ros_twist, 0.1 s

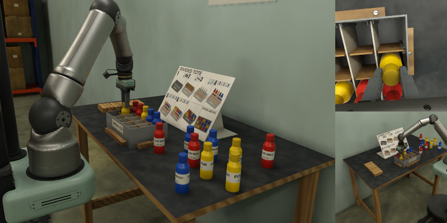R 434 389 116, 0 0 -100, 0 100 0, 26. Base. Camera -97 -867 482, 50 82 -28, 86 -52 1

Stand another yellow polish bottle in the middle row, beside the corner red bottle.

twist: {linear: {x: 0.000, y: 0.000, z: 0.000}, angular: {x: 0.00, y: 0.00, z: 0.00}}
gripper: {position: 0.042}
cmd_vel: {linear: {x: 0.000, y: 0.000}, angular: {z: 0.00}}
